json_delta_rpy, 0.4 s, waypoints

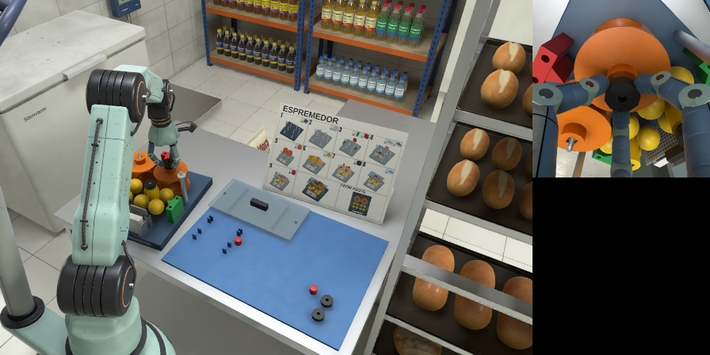R 470 267 149, 0 0 -100, -97 -25 0, 28, tips 0 -21 146, 19 11 146, -19 11 146. Base. Camera -308 -531 1022, 65 37 -66, 50 -87 1

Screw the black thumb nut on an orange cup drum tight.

{"arm": {"position": {"x": -0.3, "y": -0.7, "z": 1.4}, "rotation": {"roll": 0.0, "pitch": 0.0, "yaw": -48.7}, "grip": 0.09, "thumb": {"thumb_x": 0.0, "thumb_y": 8.4, "thumb_z": -3.7}, "index": {"index_x": -10.5, "index_y": -6.2, "index_z": -4.9}, "middle": {"middle_x": 11.1, "middle_y": -5.7, "middle_z": -4.9}}, "base": {"forward": 0.1, "left": -0.1, "turn_left": 0.0}}
